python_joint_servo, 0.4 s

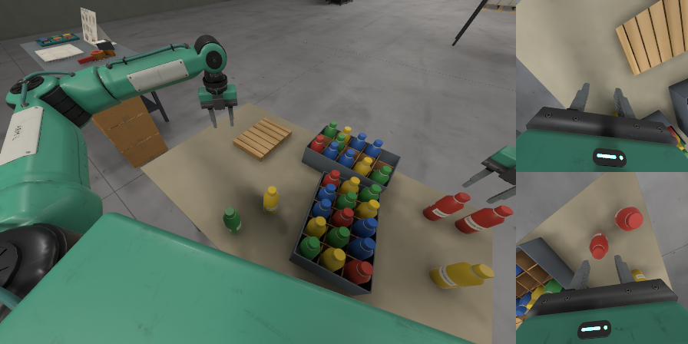R joints 114 70 -118 96 -82 85 -113, 564 -490 178, 0 0 -100, -68 -73 0, 48. L joints 93 55 -84 104 94 -97 77, 576 299 221, 0 0 -100, 47 -88 0, 48. Torso joints 585. Base. Head 18 51. Camera 126 22 589, 59 19 -78, 31 -95 0
right.servo_j([1.996, 1.217, -2.052, 1.669, -1.432, 1.478, -1.979])
right.gripper.move(0.048)
left.servo_j([1.630, 0.952, -1.475, 1.807, 1.635, -1.700, 1.349])
left.gripper.move(0.048)
torso.move(0.585)
base.move(0.000, 0.000, 0.000)
head.move(0.316, 0.898)

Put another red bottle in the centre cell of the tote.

right.servo_j([1.993, 1.224, -2.053, 1.672, -1.437, 1.477, -1.982])
head.move(0.313, 0.898)
